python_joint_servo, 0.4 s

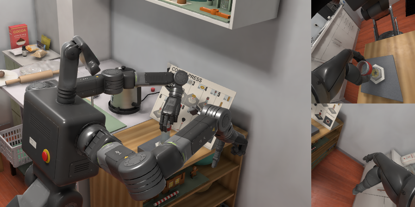R joints 52 119 -27 115 110 -61 11, 370 -468 330, 0 0 -100, 100 0 0, 96, tips 15 -12 123, 23 106 124, 6 106 125, -10 40 66, -21 39 60. L joints 97 -1 -86 32 120 -107 -112, 548 12 151, -2 0 -100, 87 50 -2, 43, tips 16 -17 124, 24 -75 125, 6 -75 125, -10 -43 56, -22 -42 50. Torso joints 187. Base. Camera -555 -1137 1114, 59 66 -47, 76 -65 4
right.servo_j([0.903, 2.070, -0.479, 2.009, 1.920, -1.062, 0.198])
right.gripper.move(0.096)
right.move_thumb(0.015, -0.012, 0.123)
right.move_index(0.023, 0.106, 0.124)
right.move_middle(0.006, 0.106, 0.125)
right.move_ring(-0.010, 0.040, 0.066)
right.move_little(-0.021, 0.039, 0.060)
left.servo_j([1.689, -0.012, -1.508, 0.556, 2.097, -1.866, -1.959])
left.gripper.move(0.043)
left.move_thumb(0.016, -0.017, 0.124)
left.move_index(0.024, -0.075, 0.125)
left.move_middle(0.006, -0.075, 0.125)
left.move_ring(-0.010, -0.043, 0.056)
left.move_little(-0.022, -0.042, 0.050)
torso.move(0.187)
base.move(0.000, 0.000, 0.000)

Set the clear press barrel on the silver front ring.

right.servo_j([0.903, 2.070, -0.480, 2.009, 1.920, -1.062, 0.197])
right.move_middle(0.005, 0.106, 0.125)
left.servo_j([1.688, -0.021, -1.510, 0.539, 2.096, -1.870, -1.965])
left.gripper.move(0.045)
left.move_thumb(0.016, -0.016, 0.124)
left.move_index(0.024, -0.076, 0.125)
left.move_middle(0.007, -0.076, 0.126)
left.move_little(-0.021, -0.041, 0.051)
